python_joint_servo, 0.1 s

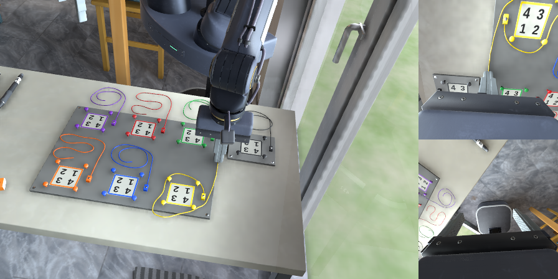R joints -37 44 -1 69 -16 80 40, 483 44 945, 0 0 -100, 0 -100 0, 110. L joints 43 27 2 84 -19 57 12, 393 549 801, 0 0 -100, 71 -71 0, 0. Torso joints 395. Camera 796 929 1407, -49 -51 -71, -78 62 10
right.servo_j([-0.639, 0.759, -0.020, 1.203, -0.273, 1.397, 0.700])
right.gripper.move(0.110)
left.servo_j([0.750, 0.467, 0.028, 1.460, -0.328, 0.995, 0.204])
left.gripper.move(0.000)
torso.move(0.395)

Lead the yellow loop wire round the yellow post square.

right.servo_j([-0.639, 0.759, -0.020, 1.203, -0.273, 1.396, 0.700])
left.servo_j([0.743, 0.359, 0.016, 1.657, -0.339, 0.915, 0.233])
